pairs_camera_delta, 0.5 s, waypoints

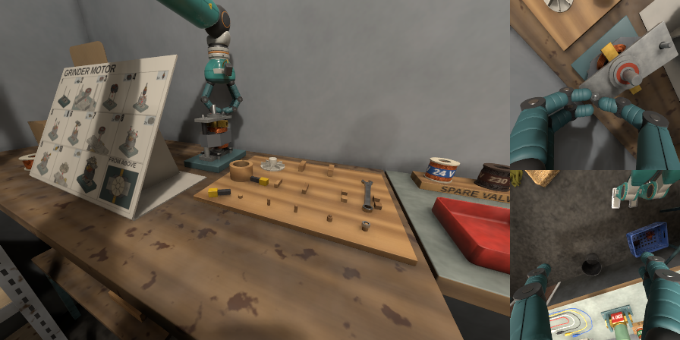R 393 80 -186, 0 92 39, -72 -27 64, 126, tips 0 -75 146, 12 74 147, -12 74 147. L -102 -178 571, 0 92 38, -91 16 -38, 6, tips 0 13 130, 12 -12 132, -12 -9 131. Base. Head 44 23. Camera 198, 0 -92 -38

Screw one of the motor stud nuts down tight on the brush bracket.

R: position x=+0 y=+0 z=+0 rotation rx=-0.2 ry=+0.0 rz=+0.1 | L: position x=+5 y=+0 z=+1 rotation rx=+0.0 ry=+51.2 rz=+21.3 grip=-6 thumb thumb_x=+0 thumb_y=-8 thumb_z=-4 index index_x=+0 index_y=+7 index_z=-4 middle middle_x=+0 middle_y=+5 middle_z=-2 | base forward=+0 left=+0 turn_left=+0.0
